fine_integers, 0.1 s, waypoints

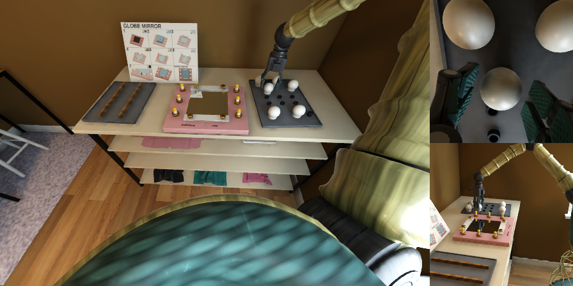R 742 -555 59, 0 0 -100, -57 -82 0, 66. Base. Head -19 52. Camera 122 -26 521, 58 -20 -79, -33 -95 0
74196,-55526,5902,-29926,9398,-14,6586,0,0,0,-3332,9127

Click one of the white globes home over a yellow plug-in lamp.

74227,-55471,4777,-29909,9387,-153,6584,3,1,0,-3317,9127
